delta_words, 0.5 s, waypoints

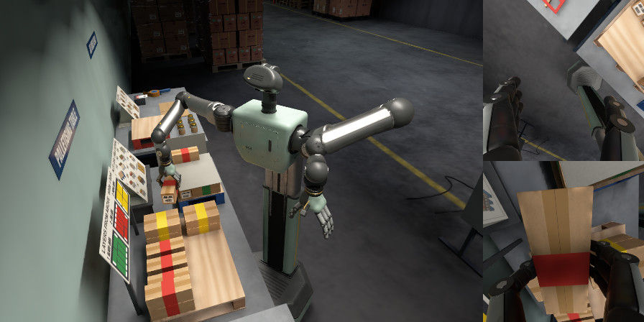R -438 1054 1372, 0 100 0, 100 0 6, 66, tips 0 -44 145, 23 40 147, 0 40 147, -23 40 147. L 224 813 812, 0 100 0, -81 0 59, 126, tips 0 76 145, 23 -74 147, 0 -74 147, -23 -74 147. Base. Camera 1364, -2 55 84, 100 3 0

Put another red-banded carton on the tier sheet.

R right 7 down 13 away 174 cw 35 close 15t500516498i500490499m500490499r500490499 L right 1 tipaway 0 B500500500
